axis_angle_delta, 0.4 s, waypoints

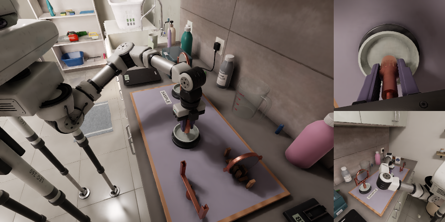R 708 1 83, -1 0 -100, 93 37 -1, 27. Base. Camera 627 -436 572, 0 74 -67, 100 -1 -1

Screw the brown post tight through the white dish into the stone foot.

position: 0.0 -0.1 -1.0; rotation: 0.02 0.01 1.00 3.2; gripper: 1.8
base: 0.0 0.0 0.0
